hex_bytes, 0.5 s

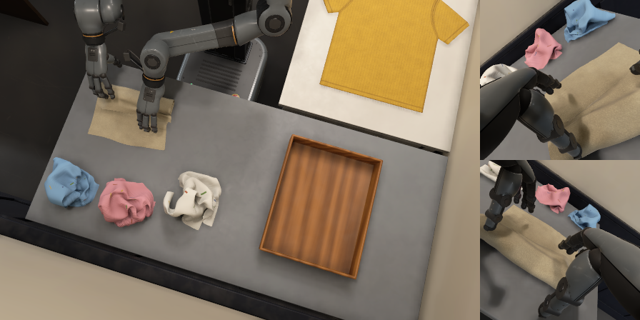R -420 1100 499, 13 98 -12, -20 -9 -97, 96, tips 16 -12 122, 29 104 124, 6 107 125, -18 107 121. L -296 1107 394, -8 100 3, 25 -1 97, 96, tips 17 13 122, 29 -106 123, 6 -107 125, -18 -107 121. Base. Camera 1165, 0 98 20, 100 0 0

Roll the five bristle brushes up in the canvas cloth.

8275E08567C382183300080080080080080080080080080080080080082ACB08339628FB978000800800800800800800800800800800800800800800800
